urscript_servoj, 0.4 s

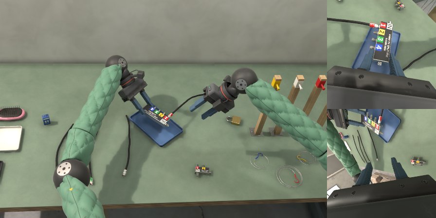R joints 88 19 -70 83 107 -76 58, 840 146 1042, -8 62 -78, 7 -78 -62, 50. L joints 79 36 -65 48 119 -110 79, 956 350 897, -37 -66 -66, -85 52 -4, 39. Torso joints 508. Camera -135 227 2099, 67 3 -74, 12 -99 7
servoj([1.5439, 0.3373, -1.2248, 1.4503, 1.8617, -1.3311, 1.0119]) # right
rq_move(139) # right
servoj([1.3862, 0.6230, -1.1264, 0.8461, 2.0785, -1.9169, 1.3852]) # left
rq_move(164) # left
set_torso([0.508])

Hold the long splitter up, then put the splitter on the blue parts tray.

servoj([1.5432, 0.3374, -1.2244, 1.4521, 1.8615, -1.3303, 1.0128]) # right
servoj([1.3587, 0.6107, -1.1271, 0.8213, 2.0529, -1.9076, 1.3402]) # left
rq_move(255) # left
